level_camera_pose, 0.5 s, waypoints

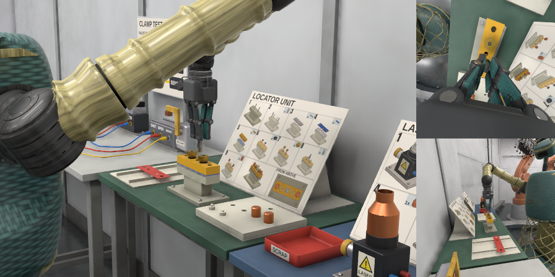R -21 336 1624, 0 100 -1, 85 1 53, 11. Camera 520, 0 21 98, 100 0 0
R495584656500600499585501553011

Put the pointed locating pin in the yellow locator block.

R493588658499600500585501553000
